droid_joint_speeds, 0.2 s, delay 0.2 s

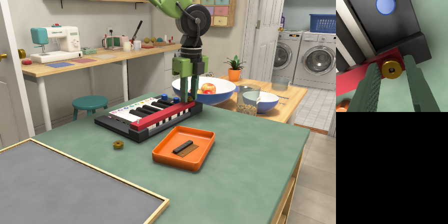R joints -14 43 86 0 51 -121, 925 213 890, 0 0 -100, 72 70 0, 32. Torso joints 531. Camera 910 -559 1158, -6 93 -37, 100 7 1

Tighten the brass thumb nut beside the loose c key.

[0.00, 0.00, 0.00, 0.00, 0.00, 0.00, 0.90, 0.000]
